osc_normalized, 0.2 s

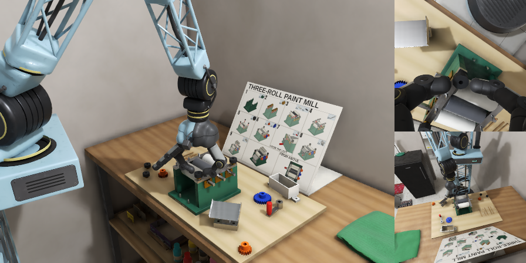R 504 -63 143, -3 4 -100, -65 76 5, 26, tips 0 -25 158, 30 125 157, 0 24 160, -30 122 159. Base. Camera 84 -971 720, 39 83 -41, 89 -45 -6

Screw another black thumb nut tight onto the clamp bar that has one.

[0.000, 0.002, -0.005, -0.004, -0.001, 0.598, 0.66, 0.000, 0.000, 0.000, 0.000, 0.000, 0.000, 0.000, 0.000, 0.000, 0.000, 0.000, 0.000, 0.000, 0.000, 0.000]
